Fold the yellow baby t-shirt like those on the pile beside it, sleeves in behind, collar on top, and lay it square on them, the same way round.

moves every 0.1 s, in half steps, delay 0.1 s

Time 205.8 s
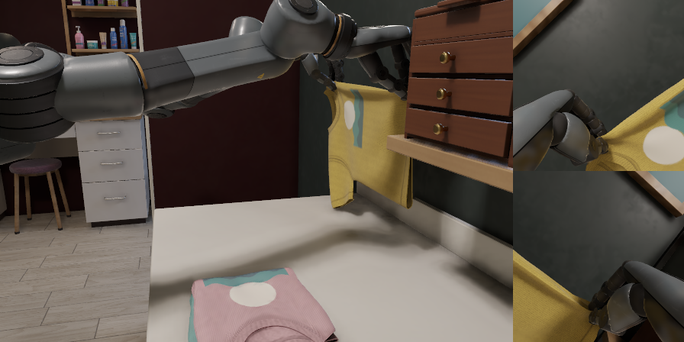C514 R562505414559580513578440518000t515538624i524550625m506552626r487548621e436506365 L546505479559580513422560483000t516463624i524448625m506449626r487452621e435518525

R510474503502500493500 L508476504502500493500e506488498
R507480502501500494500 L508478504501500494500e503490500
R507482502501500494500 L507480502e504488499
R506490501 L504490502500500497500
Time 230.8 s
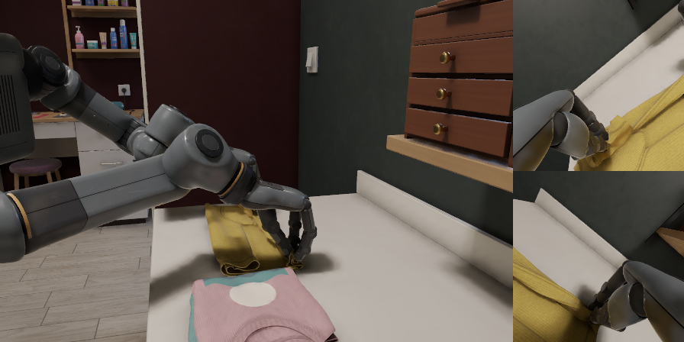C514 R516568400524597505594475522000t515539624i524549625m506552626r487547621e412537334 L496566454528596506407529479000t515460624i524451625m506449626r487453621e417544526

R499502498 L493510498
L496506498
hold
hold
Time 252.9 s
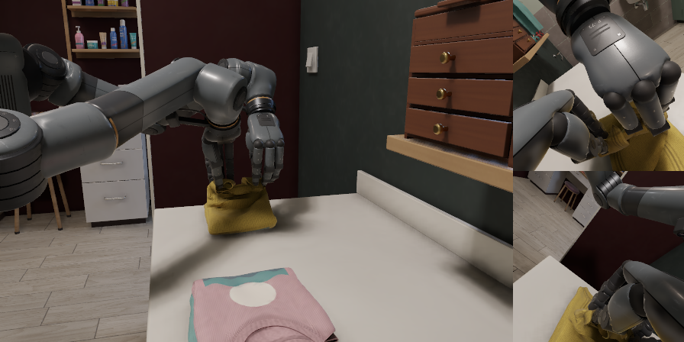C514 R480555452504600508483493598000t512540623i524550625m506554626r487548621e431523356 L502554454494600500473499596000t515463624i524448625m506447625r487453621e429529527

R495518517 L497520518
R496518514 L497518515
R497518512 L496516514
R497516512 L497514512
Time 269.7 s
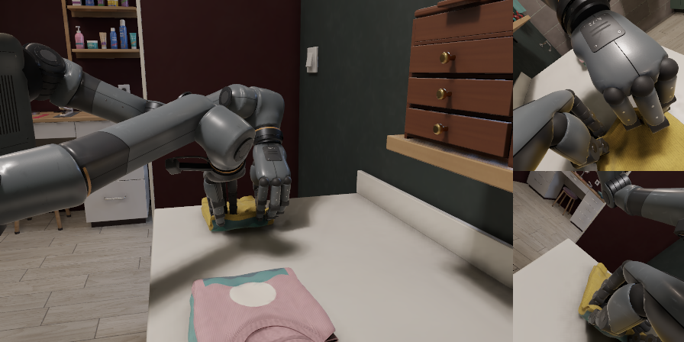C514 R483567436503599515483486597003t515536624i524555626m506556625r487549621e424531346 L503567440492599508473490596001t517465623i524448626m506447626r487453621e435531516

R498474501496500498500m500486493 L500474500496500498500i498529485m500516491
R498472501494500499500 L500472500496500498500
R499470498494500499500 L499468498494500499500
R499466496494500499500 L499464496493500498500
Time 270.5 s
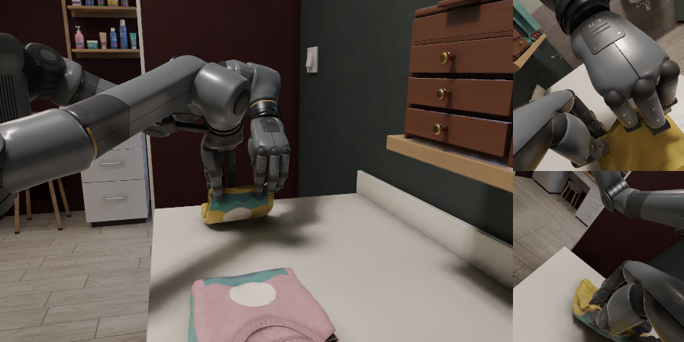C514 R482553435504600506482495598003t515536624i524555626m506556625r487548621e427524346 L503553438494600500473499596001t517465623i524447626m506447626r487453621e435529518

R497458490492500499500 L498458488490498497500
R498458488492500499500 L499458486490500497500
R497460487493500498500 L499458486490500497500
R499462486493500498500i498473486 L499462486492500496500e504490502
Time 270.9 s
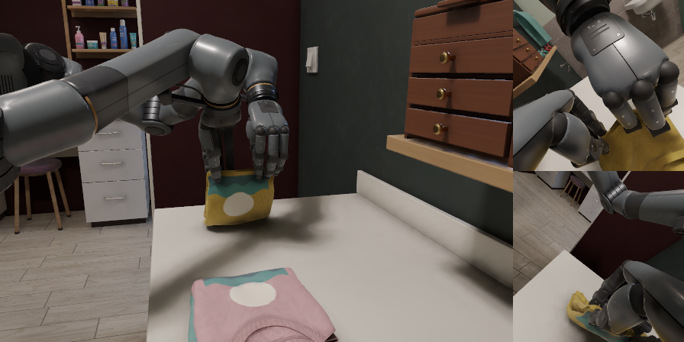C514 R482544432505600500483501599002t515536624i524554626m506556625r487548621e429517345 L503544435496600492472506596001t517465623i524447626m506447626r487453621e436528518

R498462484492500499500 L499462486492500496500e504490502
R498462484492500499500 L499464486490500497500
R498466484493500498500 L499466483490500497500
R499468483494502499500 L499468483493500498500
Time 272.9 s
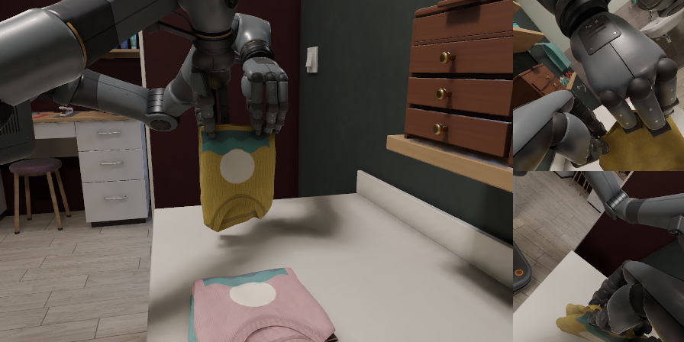C514 R481523420508599486484516597002t515536624i524554626m506556625r487548621e430504341 L502523422501597475472524593001t517464623i524447626m506447626r487453621e440524513

hold
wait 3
R497500500 L497498500
R493500501 L493498501 B503500500
R488498502 L488500502 B505500500
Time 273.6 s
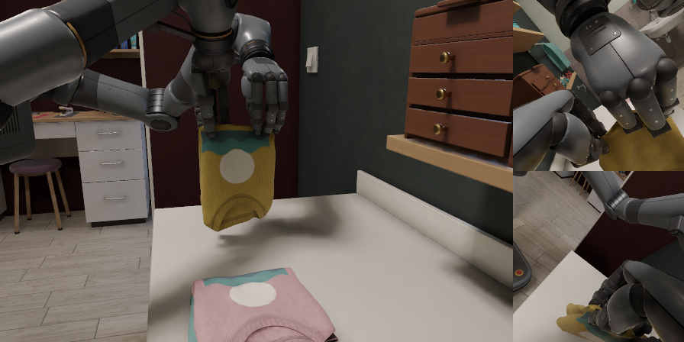C514 R481523420508599486484516597002t515536624i524554626m506556625r487548621e430504341 L502523422501597475472524593001t517464623i524447626m506447626r487453621e441524514

R486500501 L487500503 B507500500
R483502501 L484500502 B509500500
R477498503 L478500505 B511500500
R475498504 L475500504 B513500500
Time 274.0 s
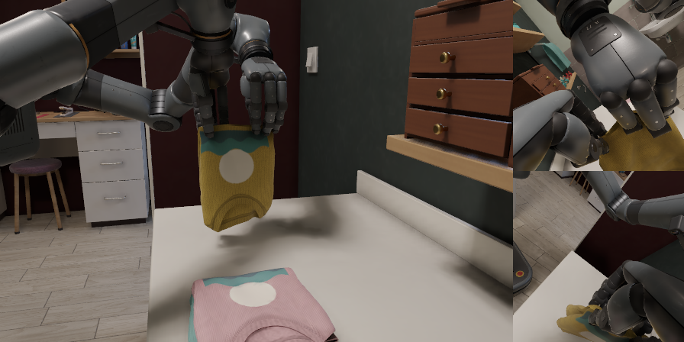C514 R480523420508599486484516597002t515536624i524554626m506556625r487548621e433505339 L502523422501597475472524593001t517464623i524447626m506447626r487453621e443525515

R473500504 L473500504 B514500500
R470500504 L470500504 B515500500
R470500504 L470500504 B515500500
R470500504 L470498504 B515500500
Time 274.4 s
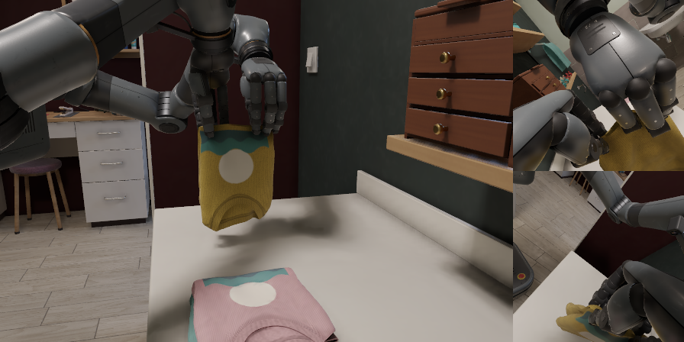C514 R481523420508599486484516597002t515536624i524554626m506556625r487548621e438506335 L502523423502597475472524593001t517464623i524447626m506447626r487453621e446527518

R470500504 L470500504 B515500500
R470498504e494496489 L470500504 B515500500
R471498505 L473500504 B514500499
R475500504 L475498504 B513500499
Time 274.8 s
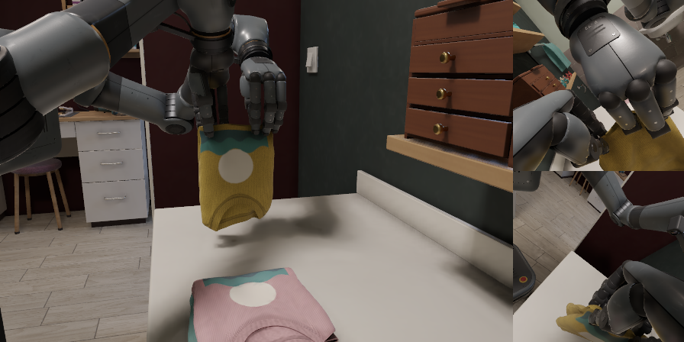C514 R481523420508599485484516597002t515536624i524554626m506556625r487548621e443506332 L502523422502597475472524593001t517464623i524447626m506447626r487453621e450528520

R477500503 L477500503 B511500500
R480498503 L481500502 B509500500
R484498502 L484500502 B507500500
R488500502 L488500502 B505500500
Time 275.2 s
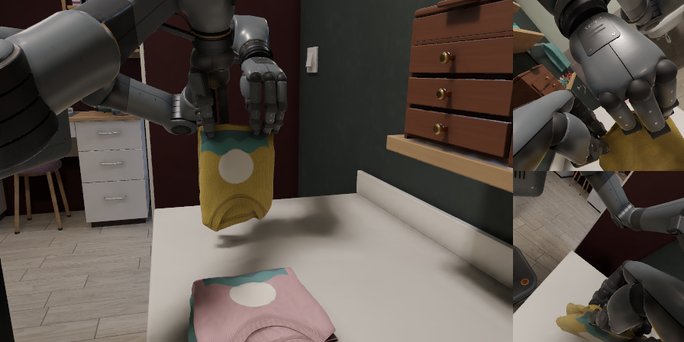C514 R481523420508599486484516597002t515536624i524554626m506556625r487548621e446506331 L502523422501597475472524593001t517464623i524447626m506447626r487453621e452528521

R493500501
L498498501
L498498501
hold
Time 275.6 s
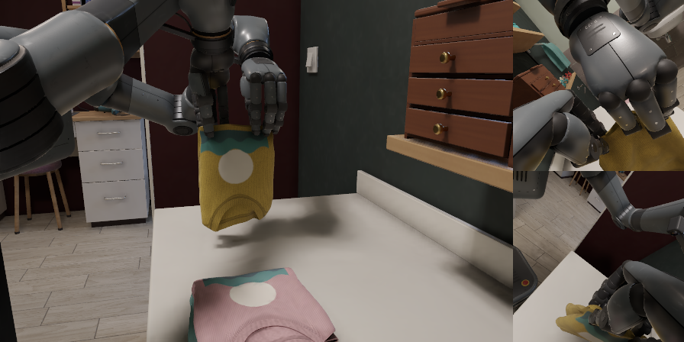C514 R481523420508599486484516597002t515536624i524554626m506556625r487548621e447506330 L502523422501597475472524593001t517464623i524447626m506447626r487453621e452528521

hold
hold
hold
hold
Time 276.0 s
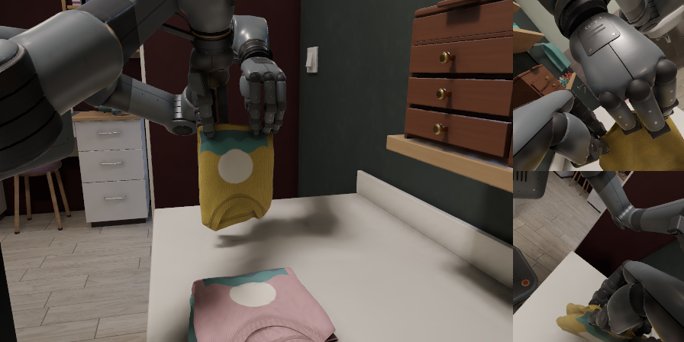C514 R480523420508599486484516597002t515536624i524554626m506556625r487548621e447506330 L502523422501597475472524593001t517464623i524447626m506447626r487453621e452528521

hold
hold
hold
hold
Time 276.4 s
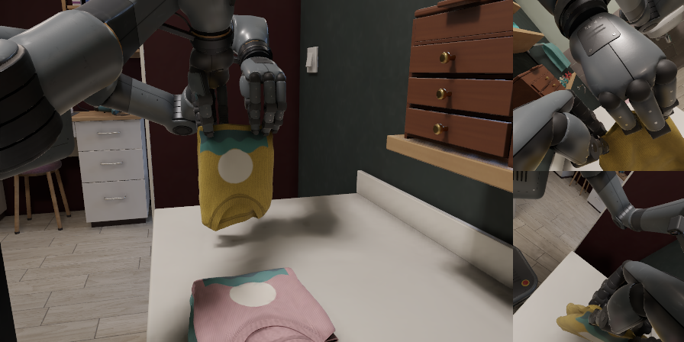C514 R480523420508599486484516597002t515536624i524554626m506556625r487548621e447506330 L501523422501597475472524593001t517464623i524447626m506447626r487453621e452528521

hold
hold
R500498490 L501498492
R501496482497500500500 L501498482497500500500
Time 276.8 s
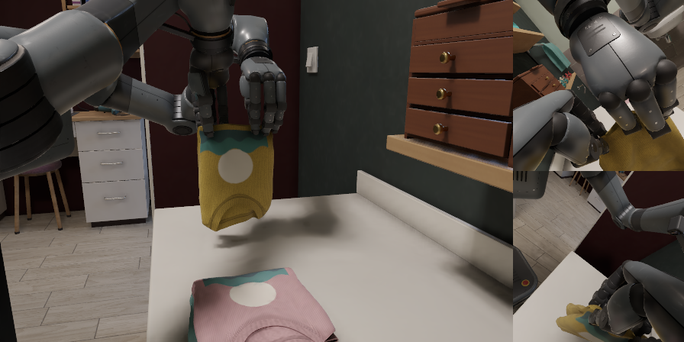C514 R480523420508599486484516597002t515536624i524554626m506556625r487548621e447506330 L501523422501597475472524593001t517464623i524447626m506447626r487453621e452528521

R501496476496500498500 L503498478496500498500
R503496475496500498500 L504496476496500498500
R504498476496500501500 L504494476496500498500
R503496475496502501500 L503496475496500498500
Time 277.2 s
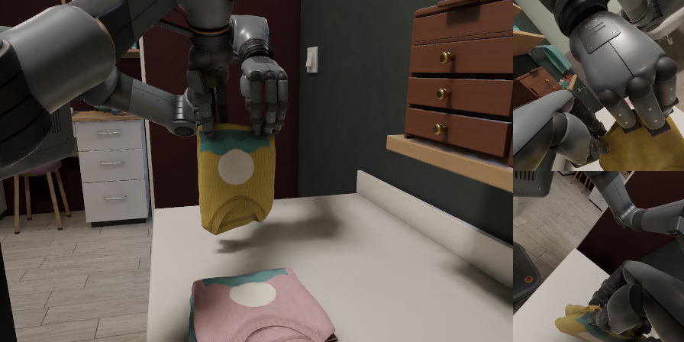C514 R481522414508598483484518597002t515536624i524554626m506556625r487548621e445506327 L502522417502596473472527592001t517464623i524447626m506447626r487453621e455529518

R503496475496502498500 L503498475494500499500
R503496472496500498500 L504496473494500499500
R503496469494500499500 L505496471494498499500
R502496468494500499500 L505496468496498498500
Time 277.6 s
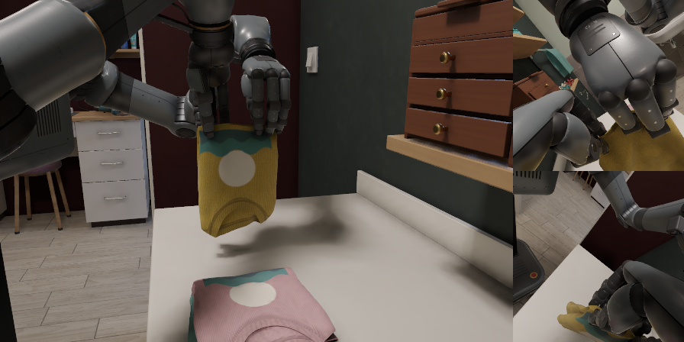C514 R482521409509598481484521597002t515536624i524554625m506556625r487548621e443505325 L503521412502595470472530591001t517464623i524447626m506447626r487453621e456530515

R504494466494500499500 L504496466495500497500
R504494463493500498500 L505496465493500498500
R504496461493500498500 L506496462494500499500
R505496458493500501500 L506496459493500498500m500517491
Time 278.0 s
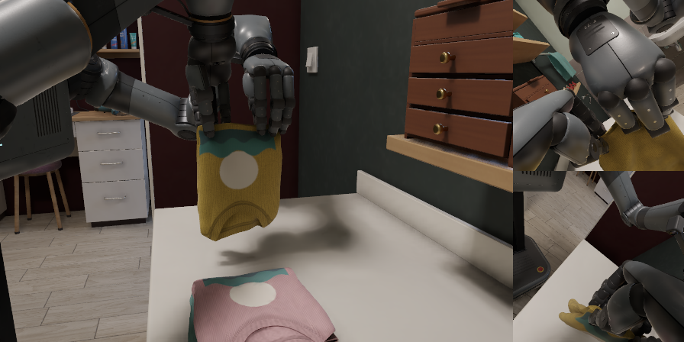C514 R483520401510597476485525596002t515536624i524554625m506556625r487548621e441504322 L504520404504594466472533590001t517464623i524447626m506447626r487453621e459530510

R505496458493502501500 L508496458493500498500
R505496455493502498500 L508498455493500498500
R505498452493500498500 L509498454493498498500
R507500451492500499500 L508500453493498498500
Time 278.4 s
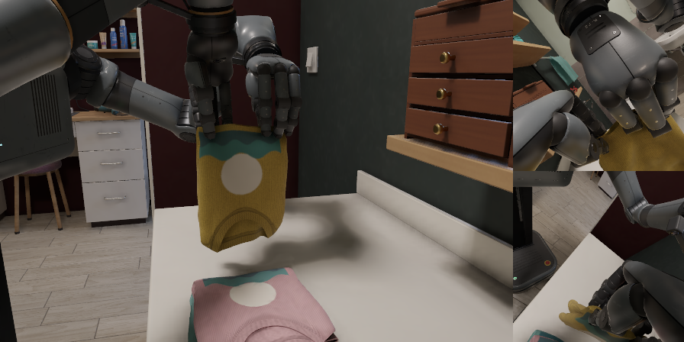C514 R484519390510595471485530594002t515536624i524554625m506556625r487548621e436502317 L505520393505592461473538588001t517464623i524447626m506447627r487453621e463531502

R509500450492500499500 L509500450492500496500t506459478
R509500447493500498500 L510500448492500496500
R508500445493502498500 L510500448493500498500
R508498445492502499500 L510500446493498498500
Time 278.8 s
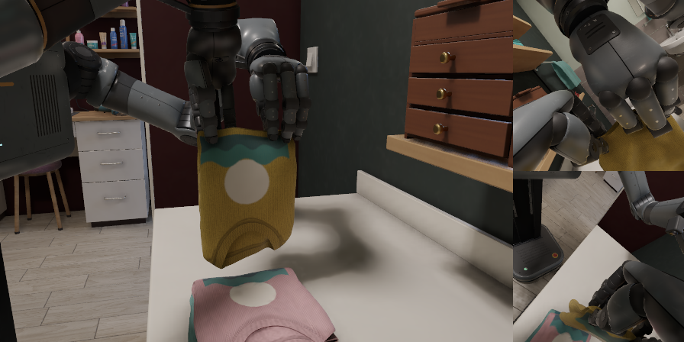C514 R486519380511594467485535593002t515536624i524554625m506556625r487548621e433502314 L507520383506590457473543586000t517464623i524447626m506447627r487453621e464531496

R509498444492500499500 L509500444492498496500
R509500444492500499500e475486479 L510500446490500497500
R508500443492500499500e473470478 L512500444493500498500
R508500443492500499500e472468481 L512500444493498498500
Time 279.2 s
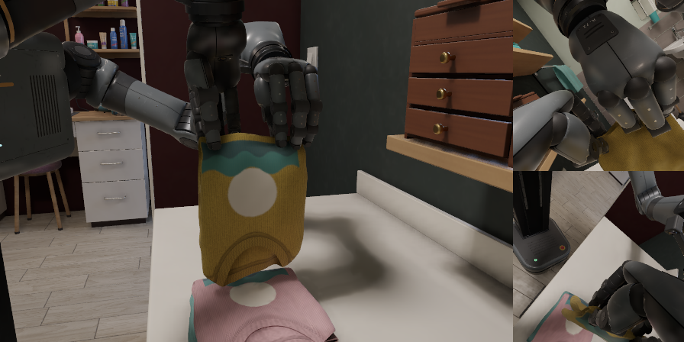C514 R488519368512592462486540591002t515536624i524554625m506555625r487548621e429500310 L509519370508588452473548584000t517464623i524447626m506447627r487453621e466532486

R509500444493502498500 L510500446492498496500
R509500444493502498500 L512502447492500496500
R510500446493500498500 L514500448493500498500
R510500448493500498500 L513500449493498498500
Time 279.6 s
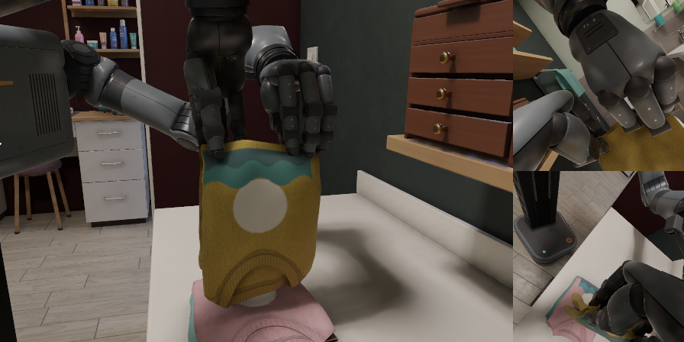C514 R490519355512589457487545589002t514536624i524553625m506555625r487548621e423495307 L511519358509585448474552581000t517464623i524447626m506447627r487453621e467531477

R509500450492500499500 L513502452493498498500
R510500451492500499500 L513502452493498498500
R510500451493502498500 L514502453493498498500
R510502451494502499500 L512502454493500498500e503484469
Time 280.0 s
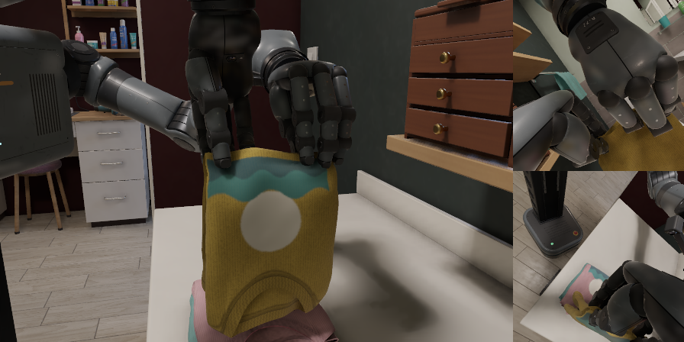C514 R493519342513587452487550586002t514536624i524553625m506555625r487548621e420495305 L514520345511582444474557578000t517464623i524447626m506447627r487453621e467528465

R510504451493500498500 L512504454493500498500e508474475
R509506454492500499500 L513506456492498496500e507472477
R509506457492502499500 L513506459492498496500e506472475
R510508461493502498500 L513508464493500498500
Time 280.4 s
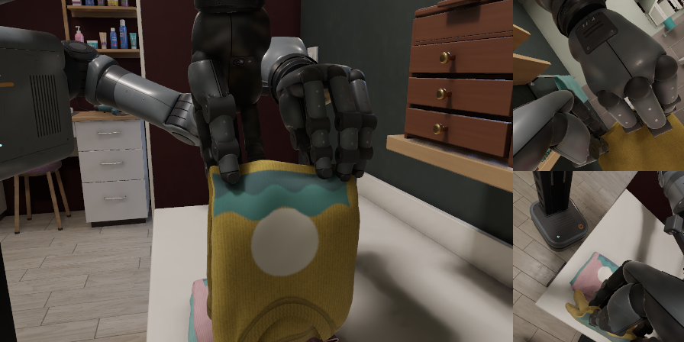C514 R495520333513584448488553584002t514536624i524553625m506555625r487548621e419495304 L516520335512579440475560576000t517464623i524447626m506447627r487453621e468524461

R507510467496500498500 L512510470494500499500
R505510471496500498500 L510510471
R506510475 L510510477497498500500
R505510481 L508512484
